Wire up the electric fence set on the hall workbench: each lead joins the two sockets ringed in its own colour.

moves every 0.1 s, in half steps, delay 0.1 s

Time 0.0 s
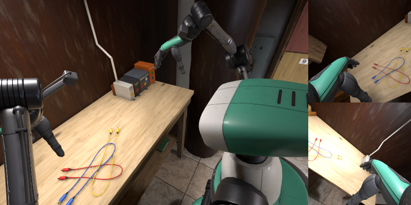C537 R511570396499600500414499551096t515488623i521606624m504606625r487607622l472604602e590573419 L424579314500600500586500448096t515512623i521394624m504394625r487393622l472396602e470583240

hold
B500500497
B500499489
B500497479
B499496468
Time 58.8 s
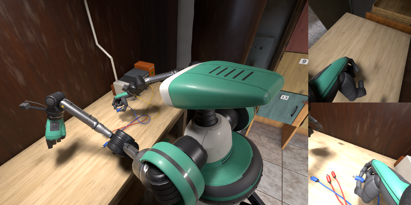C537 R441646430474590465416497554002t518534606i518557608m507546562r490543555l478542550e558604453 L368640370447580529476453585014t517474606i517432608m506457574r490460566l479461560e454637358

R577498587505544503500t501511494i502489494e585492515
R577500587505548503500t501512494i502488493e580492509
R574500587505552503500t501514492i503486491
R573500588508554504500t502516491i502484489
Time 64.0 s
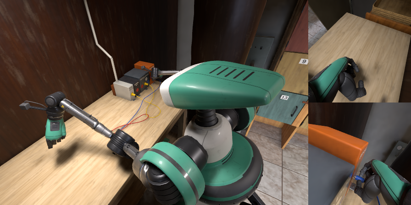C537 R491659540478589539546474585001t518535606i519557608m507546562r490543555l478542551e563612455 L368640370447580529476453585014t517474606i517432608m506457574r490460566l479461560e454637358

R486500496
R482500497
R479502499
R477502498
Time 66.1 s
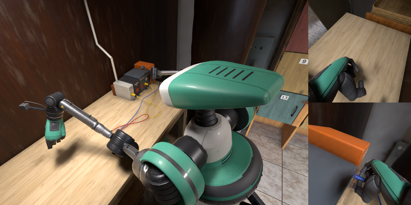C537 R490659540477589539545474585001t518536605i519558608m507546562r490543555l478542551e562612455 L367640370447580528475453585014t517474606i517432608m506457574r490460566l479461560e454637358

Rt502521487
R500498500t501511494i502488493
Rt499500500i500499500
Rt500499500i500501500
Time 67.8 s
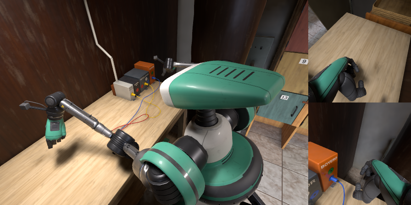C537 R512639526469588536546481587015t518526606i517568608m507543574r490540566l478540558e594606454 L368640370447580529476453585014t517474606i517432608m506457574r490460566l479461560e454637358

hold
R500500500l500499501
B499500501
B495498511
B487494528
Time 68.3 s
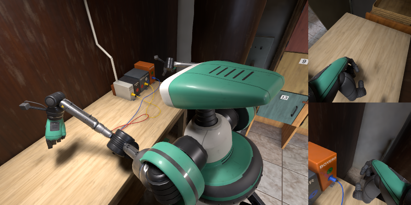C537 R512639526470588535546481587015t518526606i517568608m507543574r490540566l478539560e595606454 L368640370447580528475453585014t517474606i517432608m506457574r490460566l479461560e454637358

B479490544
B474488553
B474488553
B478490545
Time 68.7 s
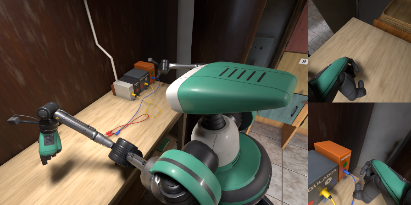C537 R498639517466588532535481592015t518526606i517568608m507543574r490540566l478539560e588606456 L372640345444580522466453581014t517474607i517432608m506457574r490460566l479461560e460637343

B486493530
hold
hold
hold
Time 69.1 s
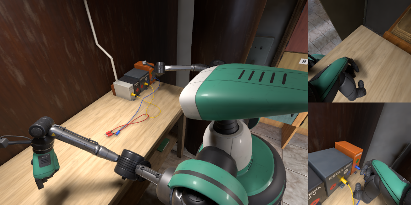C537 R488639508463588528527481594015t518526606i517568608m507543574r490540566l478539560e583606456 L379640326442579517458453578014t517474607i517432608m506457574r490460566l479461560e466637332

hold
hold
hold
hold
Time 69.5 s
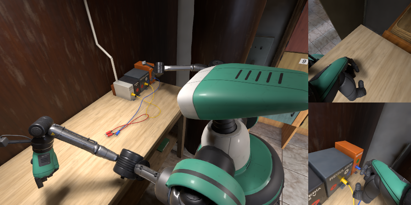C537 R488639509463588528527481594015t518526606i517568608m507543574r490540566l478539560e583606456 L379640326442580517458453578014t517474607i517432608m506457574r490460566l479461560e466637332

hold
hold
hold
R495500475
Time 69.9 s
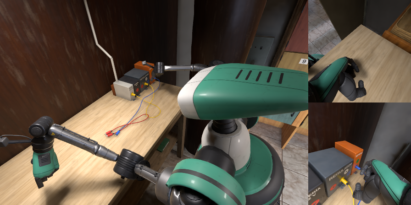C537 R488639509463588528527481594015t518526606i517568608m507543574r490540566l478539560e583606456 L379640326442580517458453578014t517474607i517432608m506457574r490460566l479461560e466637332

R488504448500496500500
R478506423498490501500
R466504406496486501500
R458504395494482499500
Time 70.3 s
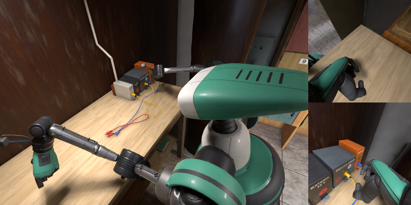C537 R484640496461588526523482596015t518526606i517568608m507543574r490540566l478539560e582606456 L379640326442580517458453578014t517474607i517432608m506457574r490460566l479461560e466637332

R452506392494476499500
R449506394493472501500e475488498
R448504395491470502500
R445504395493470501500
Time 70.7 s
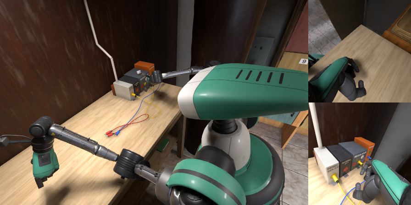C537 R473641472457589515505486599015t518526606i517568608m507543574r490540566l478539560e576604456 L379640326442580517458453578014t517474607i517432608m506457574r490460566l479461560e466636332

R442506398492470499500
R440508399492468499500
R441508401492468499500
R440510399492468499500e445494486
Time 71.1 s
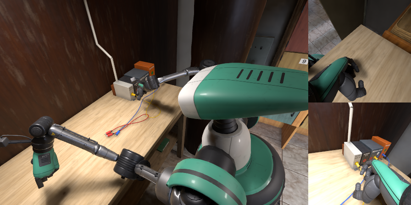C537 R462643452456590502484491598015t518526606i517568608m507543574r490540566l478539560e568603455 L379640326442580517458453578014t517474607i517432608m506457574r490460566l479461560e466637332

R439512400492470499500e438494481
R437518402493472498500e435498478
R437522404493472498500
R438530406494476499500
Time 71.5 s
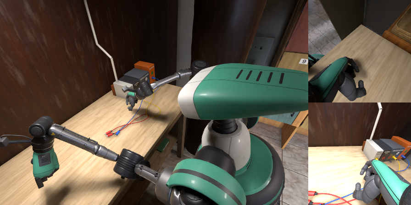C537 R447647427459590485460497592015t518526606i517568608m507543574r490540566l478539560e551603449 L379640326442580517458453578014t517474607i517432608m506457574r490460566l479461560e466637332

R441536406496480501500
R446546412497488500500
R453552427
R468550449500498500500
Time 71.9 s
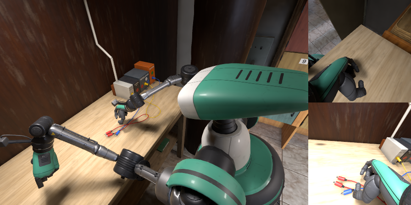C537 R436654409463590478449500586015t518526606i517568608m507543574r490540566l478539560e539606443 L379640326442580517458453578014t517474607i517432608m506457574r490460566l479461560e466637332

R482540468
R494522487
R500506497500500503500
hold
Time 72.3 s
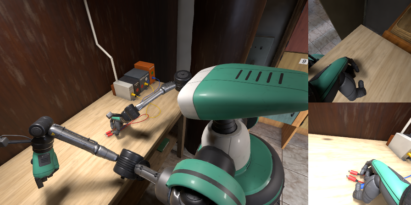C537 R431663401463590478449500586015t518526606i517568608m507543574r490540566l478539560e532610437 L379640326442580517458453578014t517474607i517432608m506457574r490460566l479461560e466637332

hold
R500494500t499497501i499503500
R499490498t499492501i499508500
R499488496t498487505i498513505
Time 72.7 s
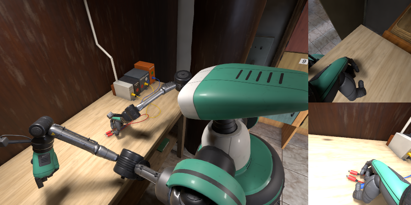C537 R431662401462590477448500586017t517524607i517570608m507543574r490540566l478539560e532610438 L379640326442580517458453578014t517474607i517432608m506457574r490460566l479461560e466637332

R501488494t497485512i498516513
R501486492t498486515i499514516
R500486487t500488511i500512510
R498488481t502493505
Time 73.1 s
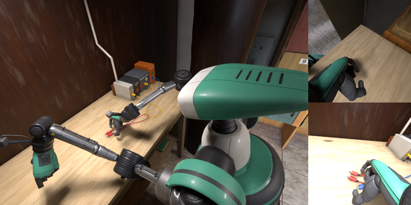C537 R431660399462590477448500586046t514506621i515590624m507543574r490540566l478539560e531609437 L379640326442580517458453578014t517474607i517432608m506457574r490460566l479461560e466637332

R498492478t502497502
R498494478t502498501
R499496480t500498500
R500498482t498499500
